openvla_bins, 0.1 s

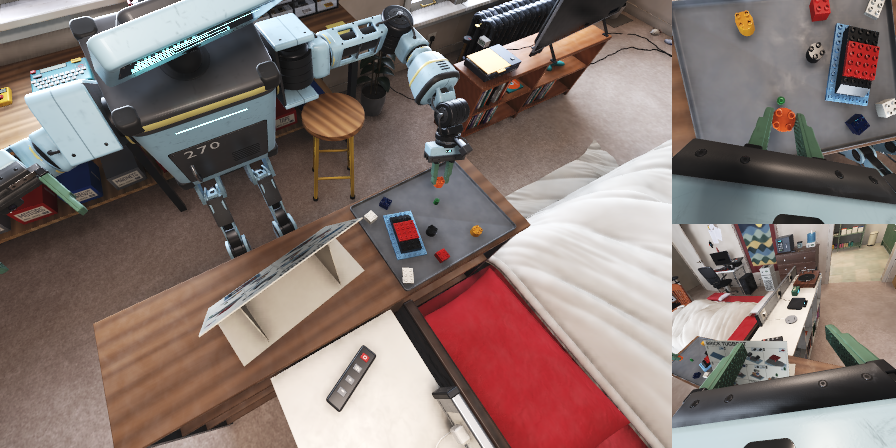R -432 15 453, 75 66 3, -59 69 -42, 110. L 331 -142 995, 4 80 60, -99 11 -7, 30. Base. Camera 896, 1 -48 -87

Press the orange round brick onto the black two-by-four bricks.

128 128 128 128 128 128 255 120 142 120 128 127 127 0 128 128 128
